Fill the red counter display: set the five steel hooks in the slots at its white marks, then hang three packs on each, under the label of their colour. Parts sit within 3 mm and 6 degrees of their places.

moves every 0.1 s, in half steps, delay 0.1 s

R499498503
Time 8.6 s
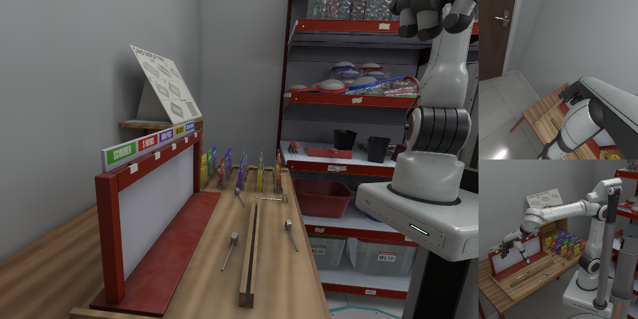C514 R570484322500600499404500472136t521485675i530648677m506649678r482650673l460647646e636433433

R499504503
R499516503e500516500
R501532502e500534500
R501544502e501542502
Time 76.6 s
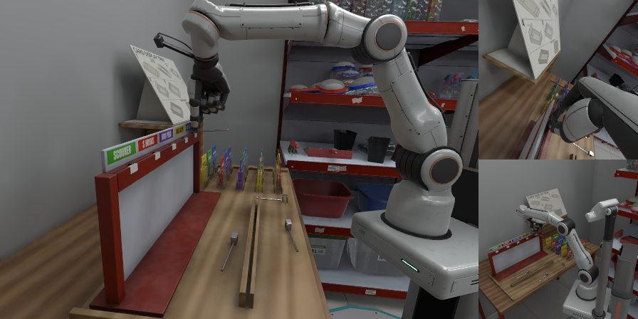C514 R471527453485599505513497599001t523550676i523580678m509564589r486561579l469560572e583470419

R502508499
R503506501t500512496
R503504501
hold
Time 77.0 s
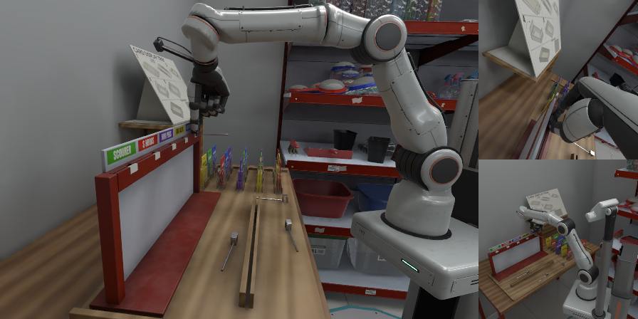C514 R471529453485599505513497599001t522551676i523580678m509564589r486561579l469560572e583470420

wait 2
Rt500506498i501494498
Rt500500501i500499500
Rt500499500i500501500
Rt500499500i500502500
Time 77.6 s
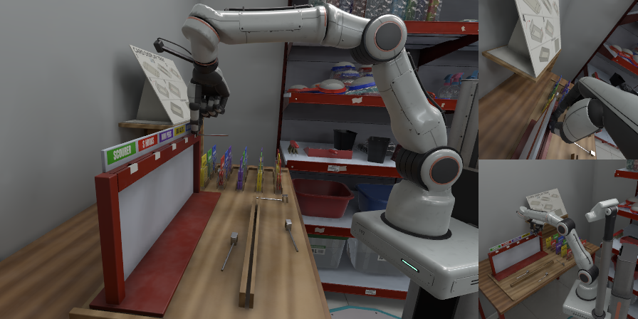C514 R471529453485599505514497599002t522549677i523581678m509564589r486561579l469560572e583470420

Rt500498499i500502499
Rt500497500i499503500
Rt500491500i499509500m500497504r500500504l501497503
Rt500491500m500499505r500498505l500498504
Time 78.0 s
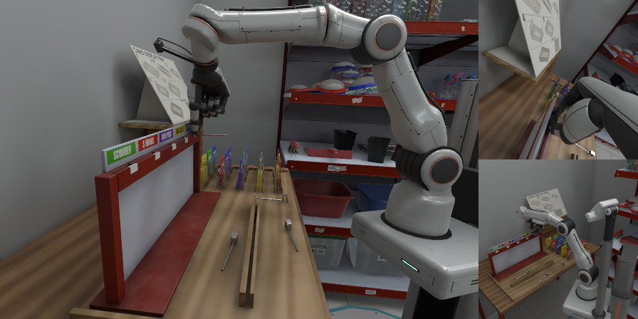C514 R471529453485599505514498599006t522547676i523584678m509564589r486561579l469560572e583470420

Rt499491500i499506500m500498510r500497510l501497508
Rm500501507l501499505
Rt499497501m500500504r500500505
Rm500500503r500500503l501500502
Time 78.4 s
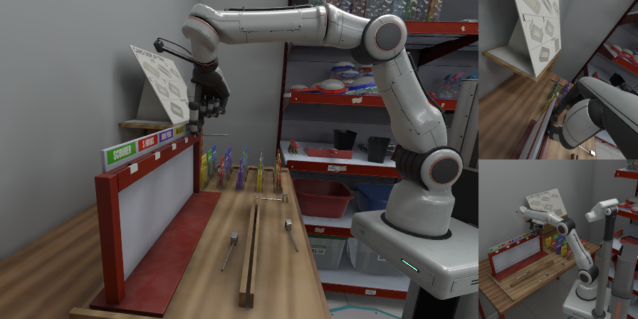C514 R471529453485599504514498599018t521538676i522592678m509562599r486558589l469556580e583470420

R502498499m499500503r500500503l500500502
R502496499l500500502
R503486501t500501500m500500503r500499502l500500503
R501470504502500499500t500502500m500500503
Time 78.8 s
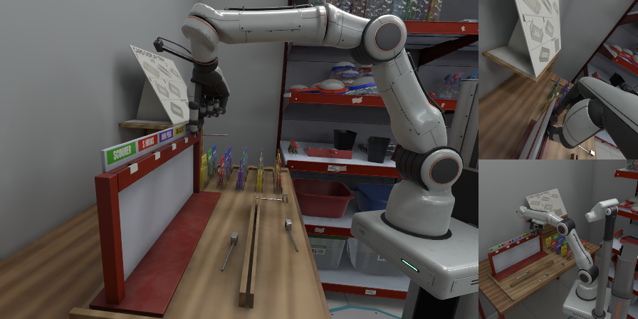C514 R471528453485599505514498599018t521537677i522592678m509562602r486558593l469556583e583470420

R500464513504500499500t501504500m500500503
R501474525506500500500t500503500r500500501l501499501
R500488530506500500500
R501502525m500500501
